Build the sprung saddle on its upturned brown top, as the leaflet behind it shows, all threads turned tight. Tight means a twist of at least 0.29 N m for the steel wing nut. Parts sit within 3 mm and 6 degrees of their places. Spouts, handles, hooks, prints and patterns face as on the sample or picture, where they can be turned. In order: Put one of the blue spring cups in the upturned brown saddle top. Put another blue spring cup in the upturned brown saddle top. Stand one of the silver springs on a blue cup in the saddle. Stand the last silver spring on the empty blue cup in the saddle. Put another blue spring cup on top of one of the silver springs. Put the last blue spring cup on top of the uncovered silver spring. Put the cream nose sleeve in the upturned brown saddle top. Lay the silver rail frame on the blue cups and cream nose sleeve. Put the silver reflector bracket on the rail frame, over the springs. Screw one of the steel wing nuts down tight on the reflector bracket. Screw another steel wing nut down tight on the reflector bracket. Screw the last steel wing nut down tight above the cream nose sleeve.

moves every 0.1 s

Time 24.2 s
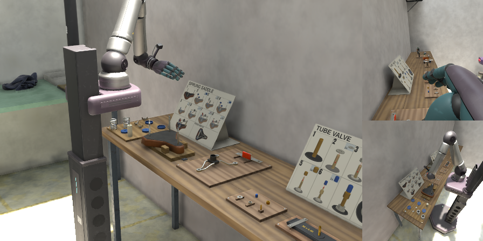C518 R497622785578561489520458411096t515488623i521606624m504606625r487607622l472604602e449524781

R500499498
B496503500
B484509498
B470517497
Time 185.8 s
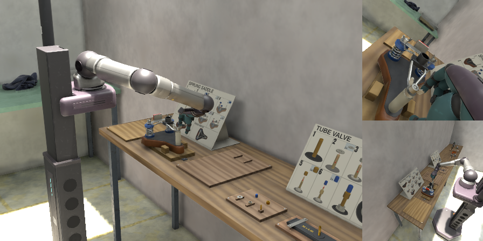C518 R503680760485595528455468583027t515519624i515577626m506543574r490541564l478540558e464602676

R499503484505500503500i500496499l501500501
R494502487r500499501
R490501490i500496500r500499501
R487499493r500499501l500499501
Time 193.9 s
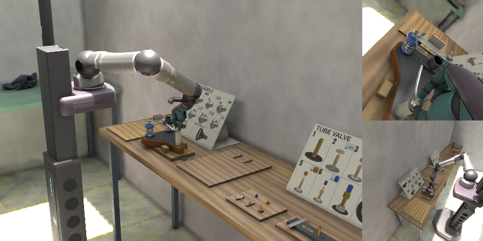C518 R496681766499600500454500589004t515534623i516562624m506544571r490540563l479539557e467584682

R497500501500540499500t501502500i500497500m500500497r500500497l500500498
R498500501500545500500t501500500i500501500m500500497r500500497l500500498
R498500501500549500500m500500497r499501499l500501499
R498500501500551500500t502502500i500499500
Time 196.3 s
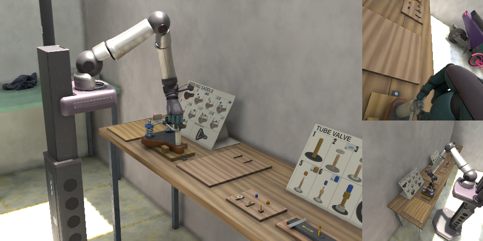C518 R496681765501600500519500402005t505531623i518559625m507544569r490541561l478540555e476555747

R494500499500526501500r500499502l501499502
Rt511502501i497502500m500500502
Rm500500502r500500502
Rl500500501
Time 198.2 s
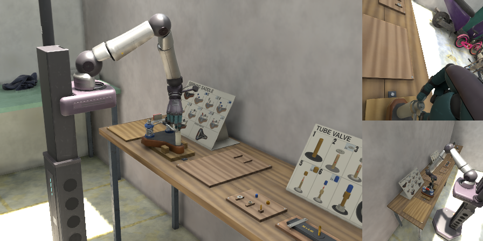C518 R497681765502600500501500400005t502531623i517559625m507544573r490541564l479539558e477557747

R493500500500482502500t512498502i498506501r500499501
R492500499500468502500t510490501i498514501m500500501
R493500499500459501500t509484501i498519501r500500502l501500501
R494499499500451501500t509483501i498520501
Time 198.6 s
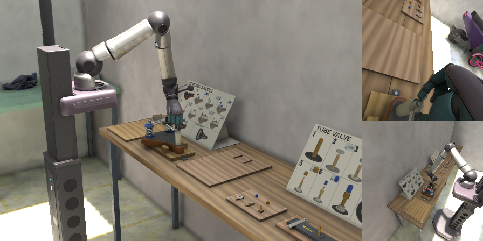C518 R496681766500600500530500405016t511523624i517566625m507544574r490540565l479539559e475553747

R497497498500445500500i498518500r500500501
R500493500500441500500t502496500i499505500
R499489500500441500500i500499500e485476484
R498481500500443500500t499500500e482472474
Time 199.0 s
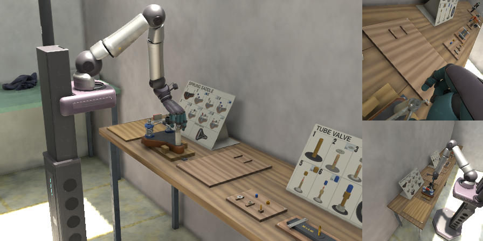C518 R495679765500600500582500443034t515514624i515581626m507544574r490540566l479539559e470546746

R497475500501447500500
R498472499501463500500
R498471499
R500466501
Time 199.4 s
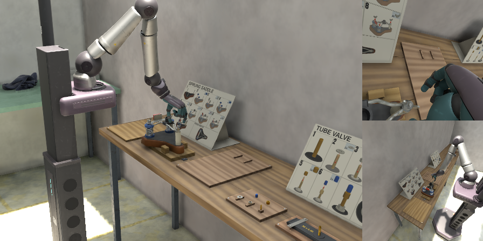C518 R495671765499600500599501488033t515514625i515579626m507544574r490540566l479539559e462536737

R500460502
R500454502
R499452502
R500456502500500500500
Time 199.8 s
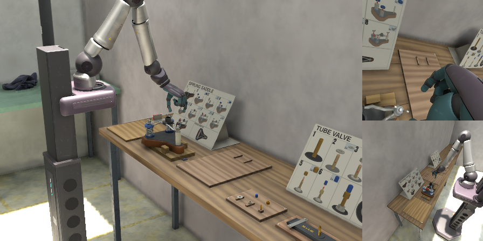C518 R495657766500600500599500488033t515514625i515579626m507544574r490540566l479539559e447523738

R500465502
R500478501
hold
hold
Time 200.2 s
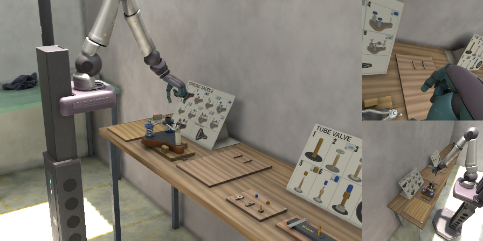C518 R495647767500600500599500489033t515514625i515579626m507544574r490540566l479539559e437518739

R500499499
hold
hold
hold
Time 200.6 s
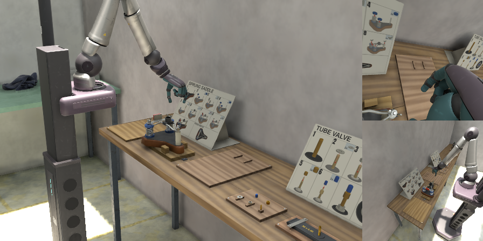C518 R495647767500600500599500488033t515514625i515579626m507544574r490540566l479539559e437518739

hold
hold
hold
hold
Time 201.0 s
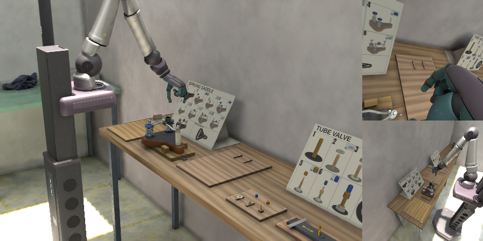C518 R495647767500600500599500488033t515514625i515579626m507544574r490540566l479539559e437518739

done
